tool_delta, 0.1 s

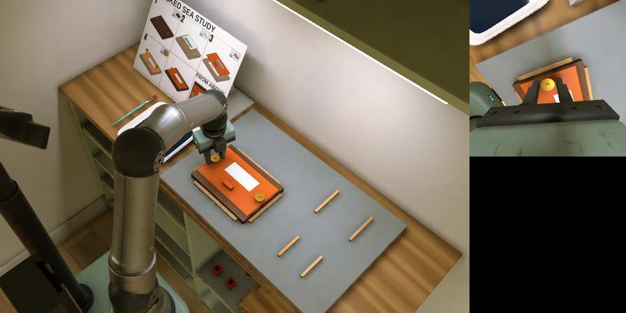R -58 1144 876, 0 100 0, 89 0 46, 34. Base. Camera 1203, 0 79 61, 100 0 0

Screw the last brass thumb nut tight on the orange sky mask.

R500500500500500443500 B500500500
